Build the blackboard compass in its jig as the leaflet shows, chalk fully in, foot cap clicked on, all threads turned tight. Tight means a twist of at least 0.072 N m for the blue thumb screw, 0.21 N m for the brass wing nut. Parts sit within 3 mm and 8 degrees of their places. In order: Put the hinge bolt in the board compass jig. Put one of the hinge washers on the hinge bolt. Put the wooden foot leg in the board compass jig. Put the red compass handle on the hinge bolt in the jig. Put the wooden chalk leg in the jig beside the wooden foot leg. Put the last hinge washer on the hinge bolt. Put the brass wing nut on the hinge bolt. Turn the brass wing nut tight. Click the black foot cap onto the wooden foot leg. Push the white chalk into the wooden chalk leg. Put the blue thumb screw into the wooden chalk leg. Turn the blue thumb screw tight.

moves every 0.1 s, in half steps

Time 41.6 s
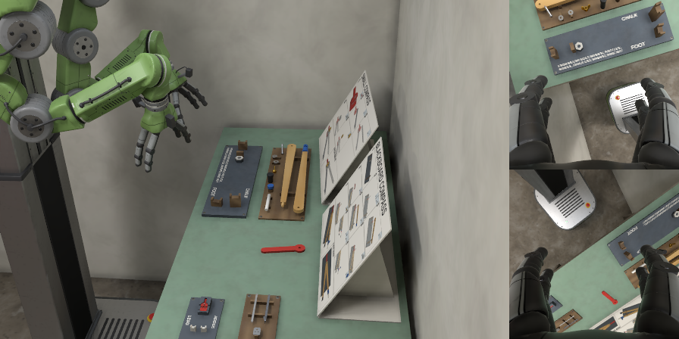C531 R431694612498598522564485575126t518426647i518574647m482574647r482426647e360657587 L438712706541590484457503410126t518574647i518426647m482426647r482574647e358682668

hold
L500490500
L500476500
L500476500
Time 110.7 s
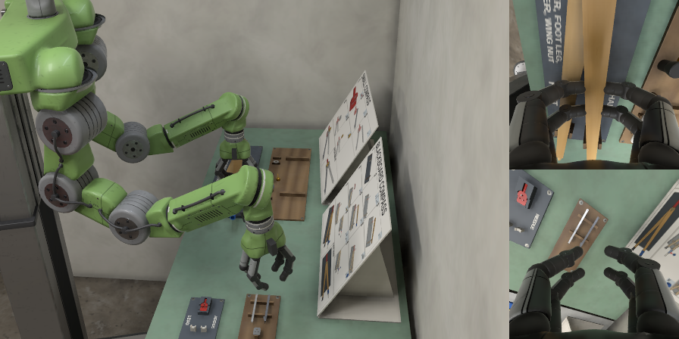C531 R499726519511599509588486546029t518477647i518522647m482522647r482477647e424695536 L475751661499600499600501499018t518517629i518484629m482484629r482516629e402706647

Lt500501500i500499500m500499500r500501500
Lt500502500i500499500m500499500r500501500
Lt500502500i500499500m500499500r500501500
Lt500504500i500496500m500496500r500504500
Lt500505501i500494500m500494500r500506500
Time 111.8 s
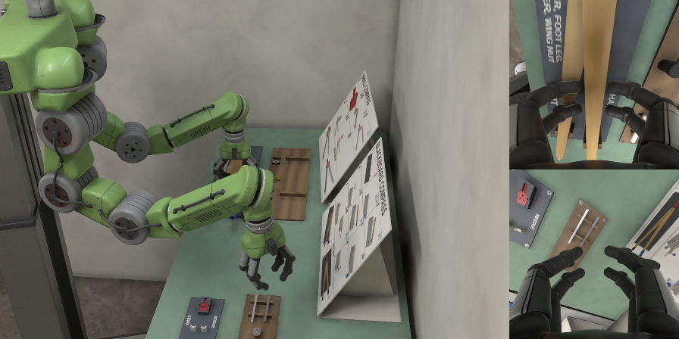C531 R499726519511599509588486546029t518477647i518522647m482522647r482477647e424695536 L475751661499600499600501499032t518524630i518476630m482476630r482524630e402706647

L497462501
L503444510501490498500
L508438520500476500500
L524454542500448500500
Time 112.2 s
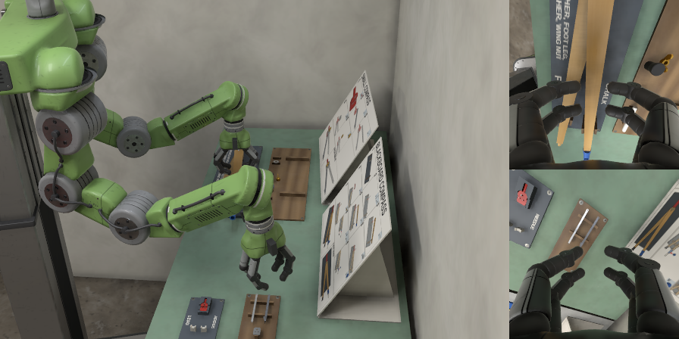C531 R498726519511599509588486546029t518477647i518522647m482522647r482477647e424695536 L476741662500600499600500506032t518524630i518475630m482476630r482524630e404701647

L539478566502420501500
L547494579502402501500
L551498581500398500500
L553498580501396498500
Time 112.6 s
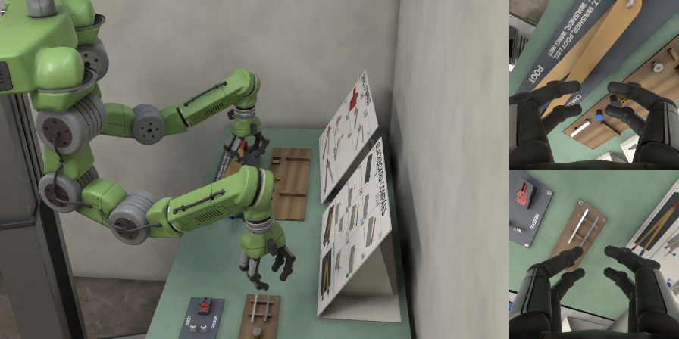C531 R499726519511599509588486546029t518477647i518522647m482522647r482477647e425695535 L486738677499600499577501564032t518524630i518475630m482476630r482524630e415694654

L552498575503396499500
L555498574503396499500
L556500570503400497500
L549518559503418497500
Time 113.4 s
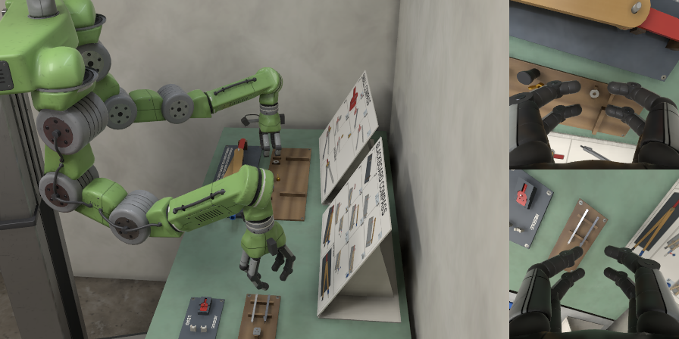C531 R499726519511599509588486546029t518477647i518522647m482522647r482477647e424695536 L502748698500600499487501599032t518524630i518475630m482476630r482524630e432686666

L498514499
hold
hold
L500510500503500499500t500498500i500501500m500501500r500499500
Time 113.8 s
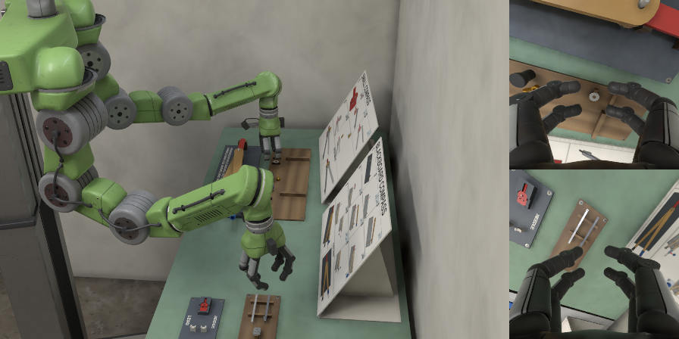C531 R498726519511599509588486546029t518477647i518522647m482522647r482477647e424695536 L502750698501600499486501599032t518524630i518475630m482476630r482524630e432687666

L500520500
L498526499502500501500t500495499i500506498m500506498r500494498
L498522499t500500501i500501500m500501500r500499500
L498520499t500497499i500505498m500505498r500494498
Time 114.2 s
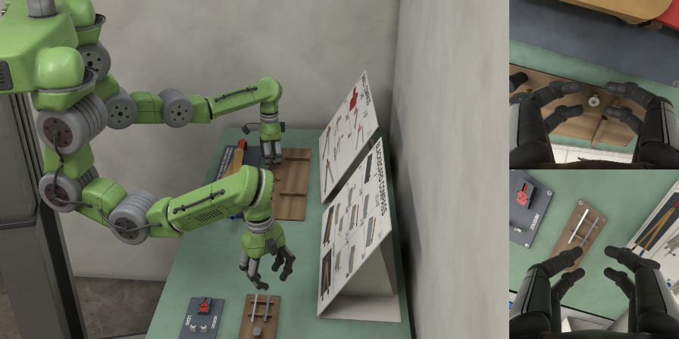C531 R499726519511599509588486546029t518477647i518522647m482522647r482477647e424695536 L503754698500600501486499599026t518520630i518479629m482479629r482521629e432689666

L498516499t500501501i500500502m500500502r500501502
L498508499t500499499i500504499m500504499r500496499
L498502499t500502501i500499502m500499502r500502502
Lr500502501
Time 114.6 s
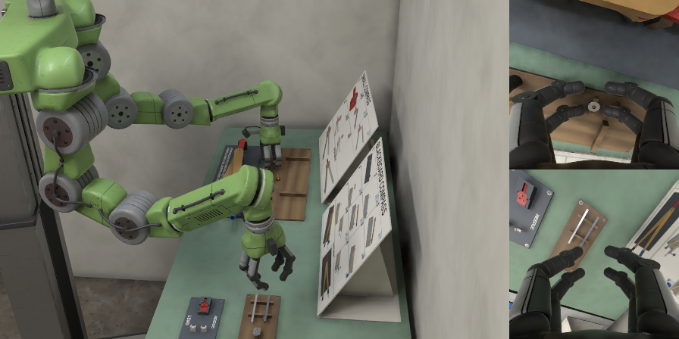C531 R499726519511599509588486546029t518477647i518522647m482522647r482477647e424695536 L503757698500600501486499599024t518520630i518481629m482481630r482519630e432689666

hold
Lt500497500i500502500m500503500r500497500
Lt500494500i500505500m500505500r500495500
Lm500505500
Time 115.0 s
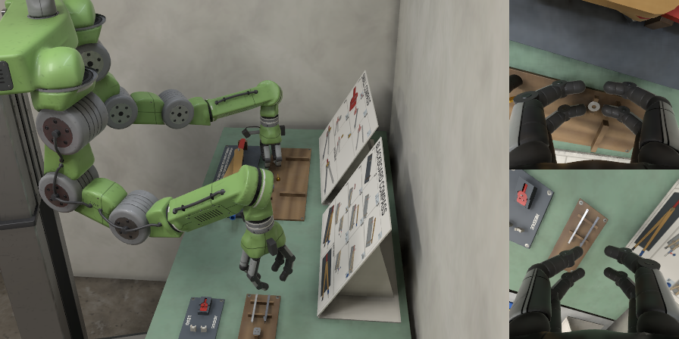C531 R499726519511599509588486546029t518477647i518522647m482522647r482477647e424695536 L503757698500600501486499599020t518518631i518482631m482483631r482518631e432689666

Lt500496500i500505500m500505500r500495500
Lt500497500i500505500m500505500r500495500
Li500505500m500505500r500495500
Lt500497500i500505500m500505500r500495500
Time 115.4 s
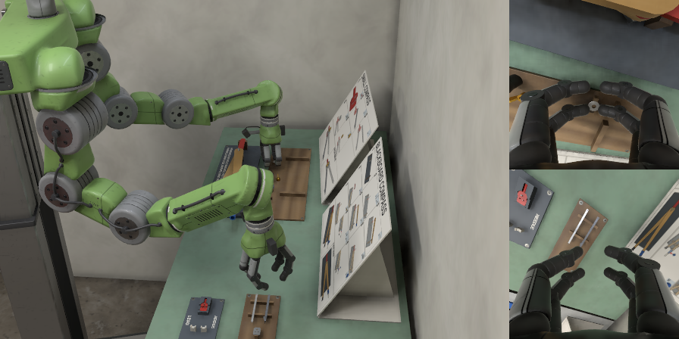C531 R499726519511599509588486546029t518477647i518522647m482522647r482477647e424695536 L503757698500600501486499599011t518514631i518488631m482487631r482514631e432689666

Lt500496500i500505500m500500499r500500499
Lt500496500i500505500m500500499r500500499
Lt500496500i500505500
Lt500496500i500505500
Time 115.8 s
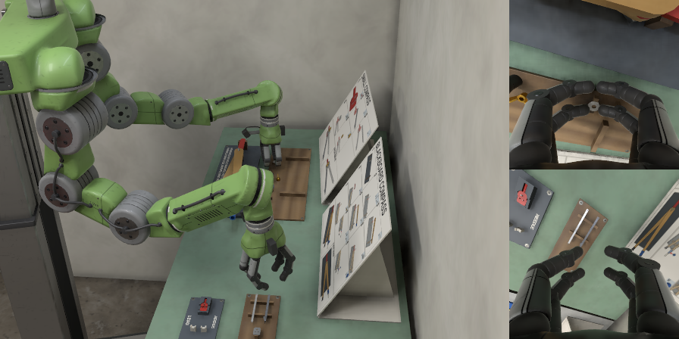C531 R499726519511599509588486546029t518477647i518522647m482522647r482477647e424695536 L503757698500600501486499599002t518510631i518492631m482487631r482514631e432689666

Lt500496500
Lt500496500
Lt500500499i500502498m500501499r500499499
Lt500499498i500504497m500504498r500496498
hold
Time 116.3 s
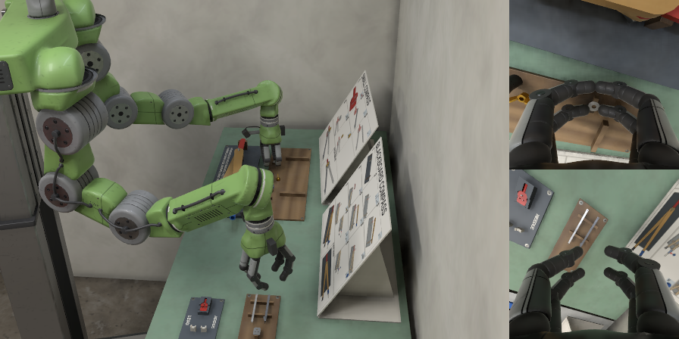C531 R499726519511599509588486546029t518477647i518522647m482522647r482477647e424695536 L503757698500600501486499599000t518508631i518495631m482487630r482514630e432689666

Li500504498
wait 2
L498492499t500498499
L498484499
L498472499
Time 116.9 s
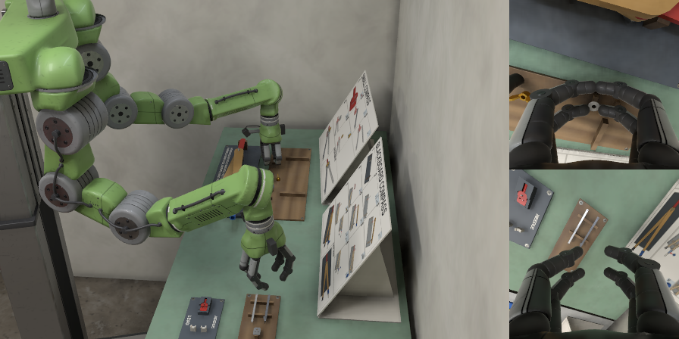C531 R499726519511599509588486546029t518477647i518522647m482522647r482477647e424695536 L503756698500600501486499599000t518508630i518495630m482487630r482514630e432689666

L498464499
L498448499
L492440499
L467444504
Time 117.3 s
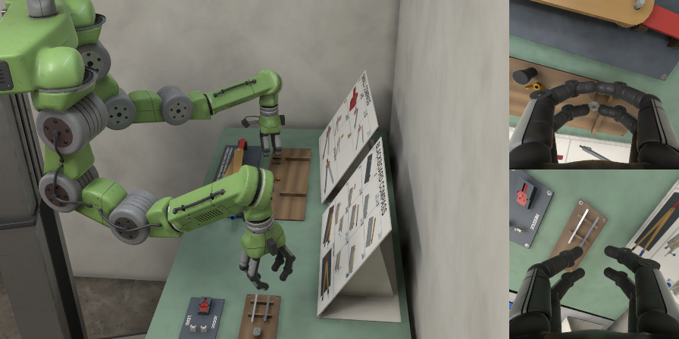C531 R499726519511599509588486546029t518477647i518522647m482522647r482477647e424695536 L503746698501600501486499599000t518508630i518495630m482487630r482514630e431686665

L435460510t500499499
L408478515
L395492517
L397500517
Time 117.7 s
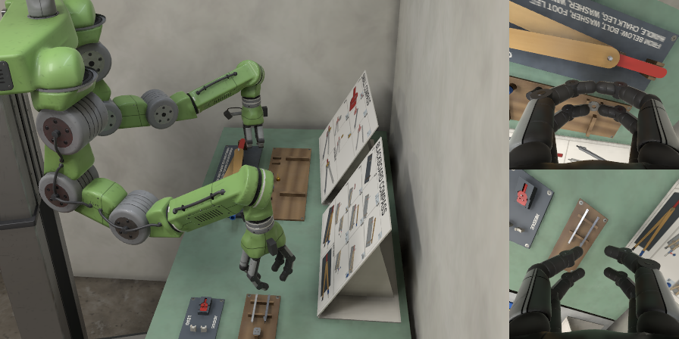C531 R498726519511599509588486546029t518477647i518522647m482522647r482477647e424695535 L487740700501600501486499599000t518508630i518496630m482487630r482514630e418689663

L408504515
L435514511
L462522506
L484516503
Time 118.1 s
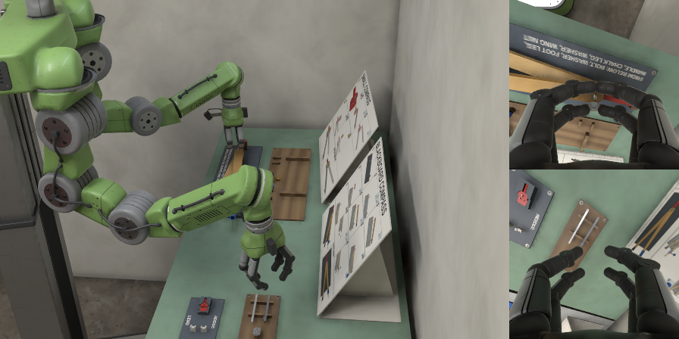C531 R498726519511599509588486546029t518477647i518522647m482522647r482477647e425695535 L473743703501600501486499599000t518508630i518496630m482487630r482514630e408692661

hold
hold
Li500502499
hold
L497504501t500499499
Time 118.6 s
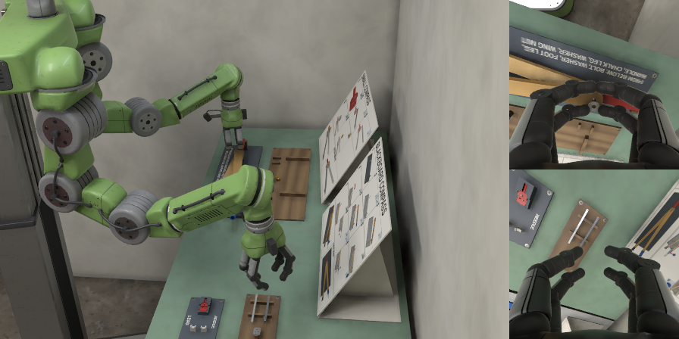C531 R499726519511599509588486546029t518477647i518522647m482522647r482477647e424695536 L472744703500600501486499599000t518508630i518495630m482487630r482514630e408693660

L497508501i500502498
L497510501
L497508501
L498510499i500502499
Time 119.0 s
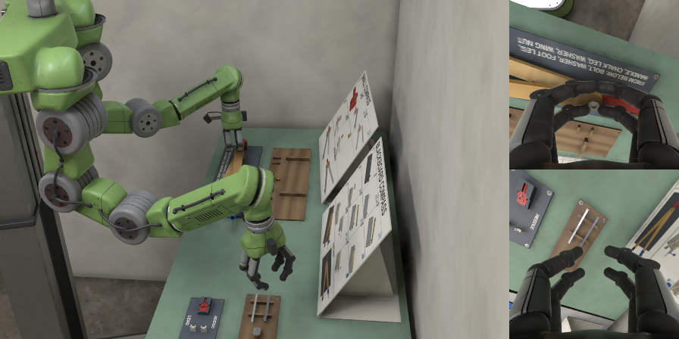C531 R499726519511599509588486546029t518477647i518522647m482522647r482477647e424695536 L472745703500600501486499599000t518508630i518495630m482487630r482514630e408693661

L498510499
hold
hold
hold
Lt500500499i500501499m500503499r500497499
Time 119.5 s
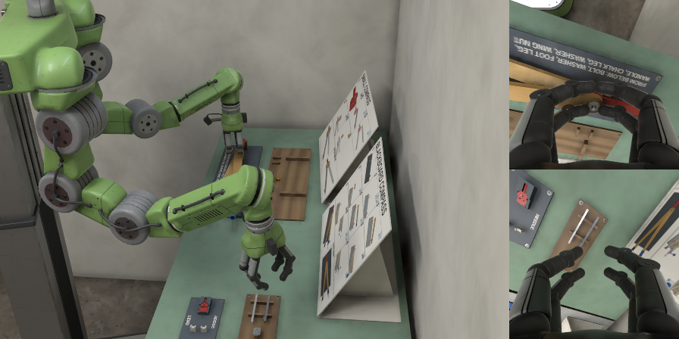C531 R499726519511599509588486546029t518477647i518522647m482522647r482477647e424695536 L472747703500600501486499599000t518508630i518495630m482487630r482514630e408694660

Lt500506500i500493500m500498499r500501499
Lt500512501i500485501m500493500r500506500
Lt500513502i500483501m500491500r500508500
Lt500509501
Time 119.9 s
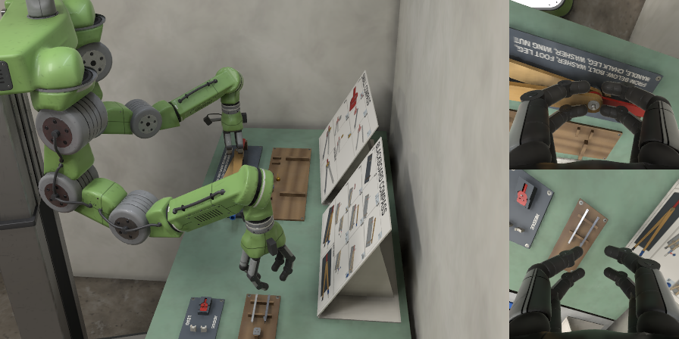C531 R499726519511599509588486546029t518477647i518522647m482522647r482477647e424695536 L472747703500600501486499599019t518519631i518484631m482482630r482518630e408694660

Lt500503500
Li500498500
hold
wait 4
L498488499
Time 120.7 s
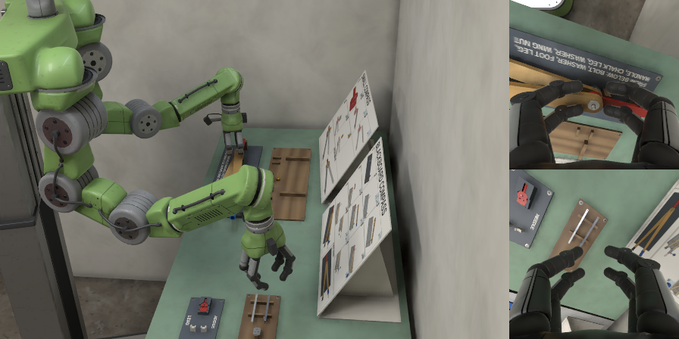C531 R499726519511599509588486546029t518477647i518522647m482522647r482477647e424695536 L472747703500600501486499599028t518522631i518478631m482478630r482521631e408694660

L498468499
L505458491500484500500
L513460479500454500500
L524472466500424500500
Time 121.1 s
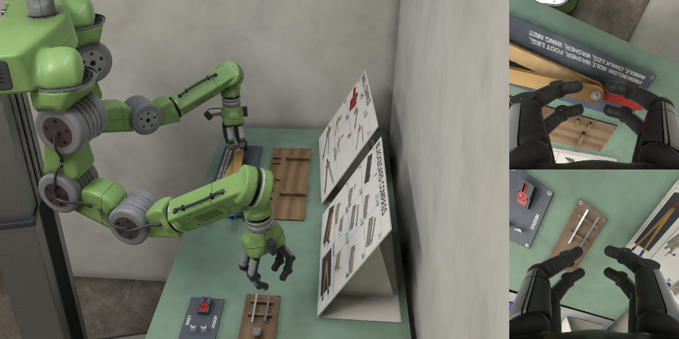C531 R498726519511599509588486546029t518477647i518522647m482522647r482477647e424695536 L474740701500600501473499596028t518522631i518478631m482478630r482521631e409690660

L533486460500406500500
L538496458498398499500
L541498459499394497500
L543498462501392498500
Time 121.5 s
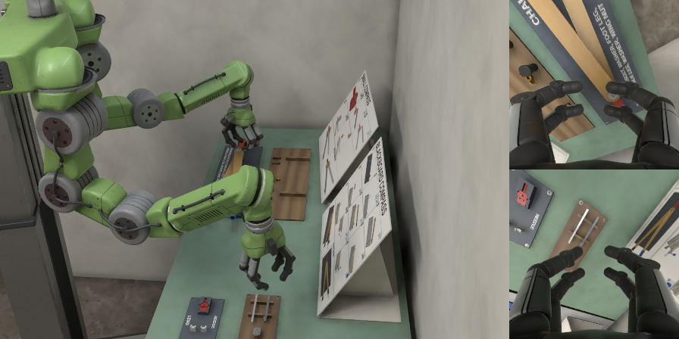C531 R499726519511599509588486546029t518477647i518522647m482522647r482477647e424695536 L481739693500600501417500556028t518522631i518478631m482478630r482521631e413684658

L544498464501392498500
L545498467499394497500e533484496
L545498469499394497500e534488499
L543498473499392497500
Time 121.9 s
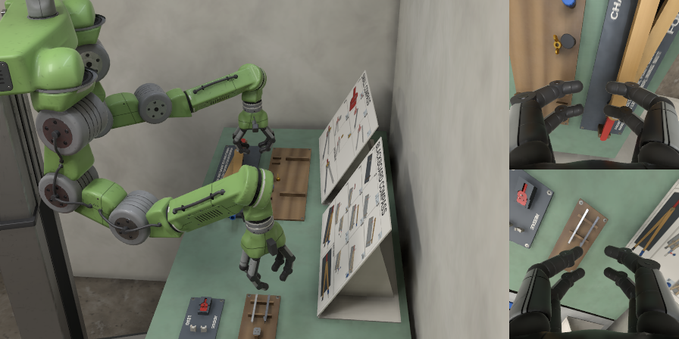C531 R499726519511599509588486546029t518477647i518522647m482522647r482477647e424695536 L491739686500600501401500484028t518522631i518478631m482478630r482521631e419680657

L544498477501392498500e536486500
L541500478501392498500e536494500
L541498480501394498500e536496500
Re503498499 L537498483501392498500e534500499
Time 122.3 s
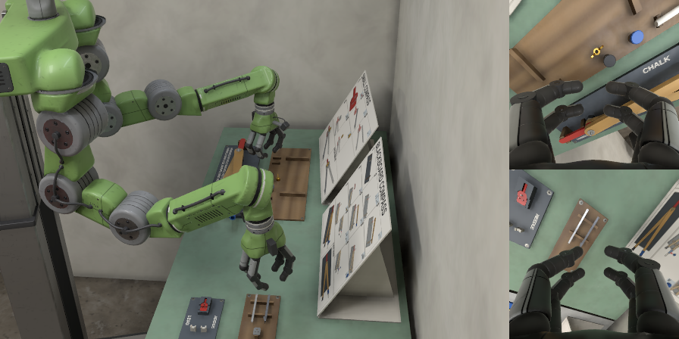C531 R499726519511599509588486546029t518477647i518522647m482522647r482477647e425696535 L500739681499600501440500420028t518522631i518478631m482478630r482521631e427678657

Re502496501 L534498486501392498500e532502500
L532498486501394496500e528498499
L529498484501394496500
L524500485501398498500
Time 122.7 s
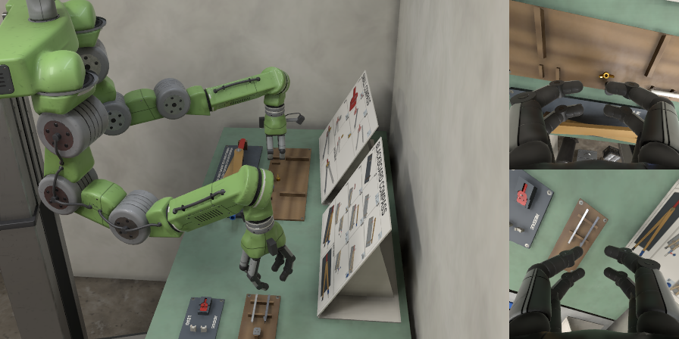C531 R499726519511599509588486546029t518477647i518522647m482522647r482477647e424695536 L507739678499600501512501401028t518522631i518478631m482478630r482521631e433677657

L519504488499406497500
L515516488499420497500
L510534491501436498500
L506544494501458498500
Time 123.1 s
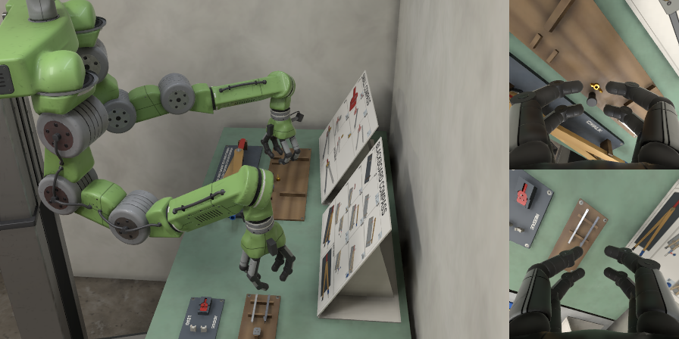C531 R499726519511599509588486546029t518477647i518522647m482522647r482477647e424695536 L511742676500600501565501424028t518522631i518478631m482478630r482521631e436674656

L501550498501480498500
L499538502
L497518501
hold
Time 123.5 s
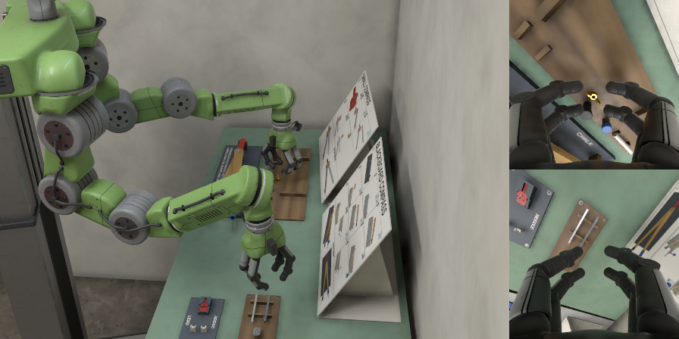C531 R499726519511599509588486546029t518477647i518522647m482522647r482477647e424695536 L511750676500600501571501430028t518522631i518478631m482478630r482521631e437677657

hold
L496510499t500498500i500502500m500502500r500498500
L496522499t500497499i500503499m500503499r500497499
L496528501497502501500t500498500i500502500m500502500r500498500
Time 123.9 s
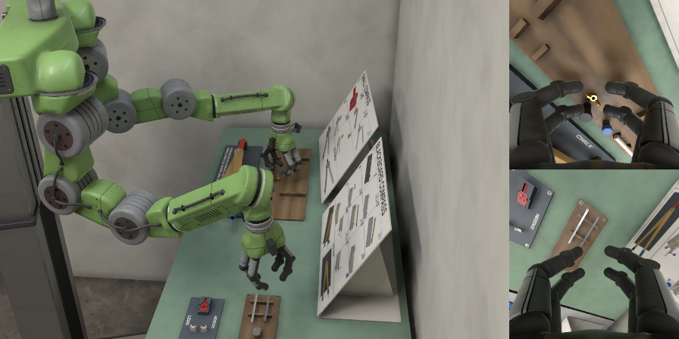C531 R498726519511599509588486546029t518477647i518522647m482522647r482477647e424695536 L511752675500600501571500430025t518520631i518479631m482479630r482520630e437678656

L496524501t500499499i500502499m500502499r500498499
L496520501t500497499i500505498m500504499r500496499
L496518499t500500501i500501500m500500501r500500501
L498508499t500501501i500499501r500501501
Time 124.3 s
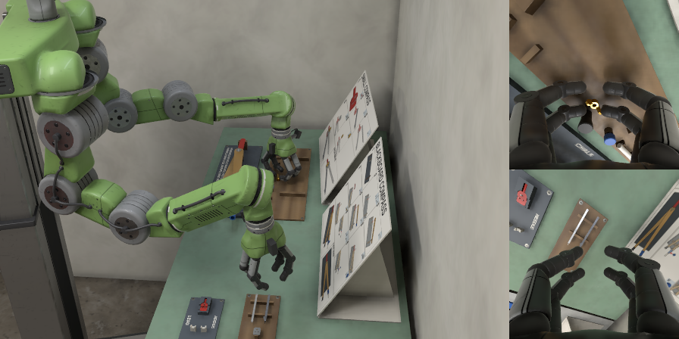C531 R499726519511599509588486546029t518477647i518522647m482522647r482477647e424695536 L511757675500600500571500429019t518518630i518483629m482482630r482517630e437679657

hold
hold
hold
Lt500494500i500505500m500505500r500495500
hold
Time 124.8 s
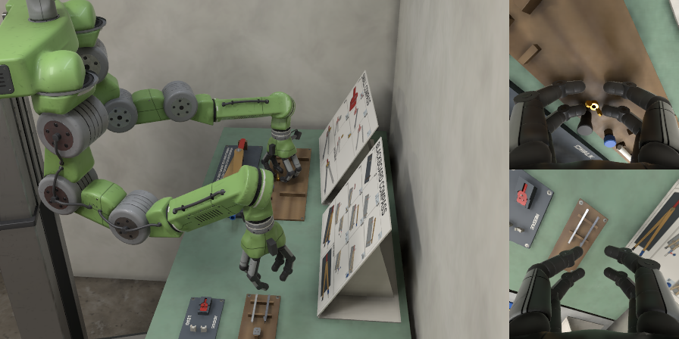C531 R499726519511599509588486546029t518477647i518522647m482522647r482477647e424695536 L511757675500600500571500429019t518517631i518482631m482482631r482517631e437679657

Li500505500m500505500r500495500
Lt500497500i500505500m500505500r500495500
Lt500498500i500505500m500505500r500495500
Lt500497500i500505500m500505500r500495500
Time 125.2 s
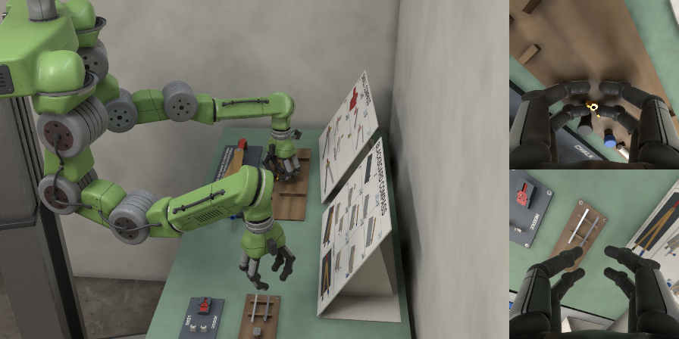C531 R499726519511599509588486546029t518477647i518522647m482522647r482477647e424695536 L511757675500600500571500429008t518513631i518488631m482488631r482512631e437679657

Lt500497500i500505500m500505500r500495500
Lt500496500i500505500m500501500r500500499
Lt500496500i500505500m500500499r500500499
Lt500496500i500504500
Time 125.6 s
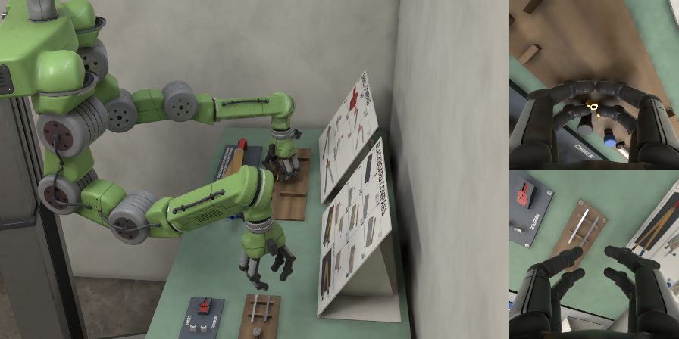C531 R498726519511599509588486546029t518477647i518522647m482522647r482477647e424695536 L511757675500600500571500429000t518509631i518493631m482488632r482512631e437679657

Lt500496500
Lt500500498i500502498m500504498r500497498
Lt500499498i500504497m500505498r500496498
Lt500500498
Li500503498
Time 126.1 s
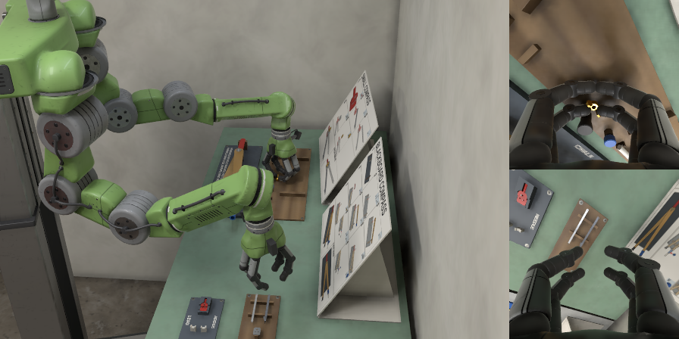C531 R499726519511599509588486546029t518477647i518522647m482522647r482477647e424695536 L511757675500600500571500429000t518508630i518495630m482488631r482512630e437679657

L498496499
L498490499
L498478499
L497464501
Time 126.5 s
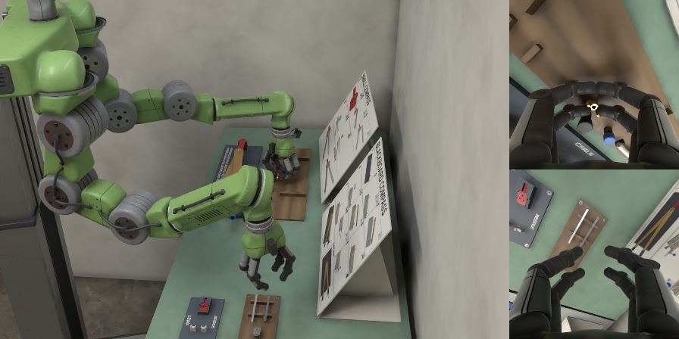C531 R499726519511599509588486546029t518477647i518522647m482522647r482477647e424695536 L511756675500600500571500429000t518508630i518495630m482488631r482512631e437679657

L497450501
L497438501
L487438513500498500500
L466446533500496500500
